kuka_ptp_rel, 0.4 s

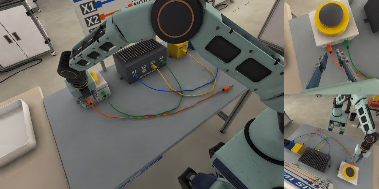R joints -33 53 10 70 -30 46 58, 610 385 100, 34 0 -94, -2 -100 0, 36. Torso joints 373. Base. Camera 59 392 651, 58 -30 -76, -56 -83 -9

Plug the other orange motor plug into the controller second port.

PTP_REL {A1 -0.36, A2 -12.13, A3 -5.15, A4 20.64, A5 -0.86, A6 -5.72, A7 14.93}
